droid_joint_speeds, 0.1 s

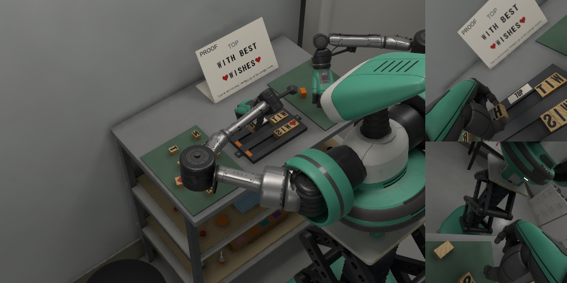R joints 94 58 -87 104 123 -96 -99, 387 -191 917, 0 0 -100, -85 53 0, 30, tips 15 16 124, 16 78 125, 6 44 74, -10 41 66, -22 39 59. L joints 100 42 -94 123 53 -81 83, 474 55 924, -1 0 -100, -100 4 1, 12, tips 15 -28 124, 16 -66 125, 7 -45 63, -10 -43 56, -22 -42 51. Torso joints 217. Base. Camera -522 901 2315, 55 -38 -75, -61 -79 -5

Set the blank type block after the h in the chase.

[-0.23, 0.79, 0.16, 0.14, -0.04, 0.13, 0.00, 0.70, 0.000, 0.000, 0.000, 0.000, 0.000, 0.000, 0.000, 0.000, 0.000, 0.000, 0.000, 0.000, 0.000, 0.000, 0.000, -0.06, -0.69, -0.01, -0.46, -0.04, -0.15, 0.25, 1.00, 0.000, 0.000, 0.000, 0.000, 0.000, 0.000, 0.000, 0.000, 0.000, 0.000, 0.000, 0.000, 0.000, 0.000, 0.000, -0.003, 0.000, 0.000, 0.00]
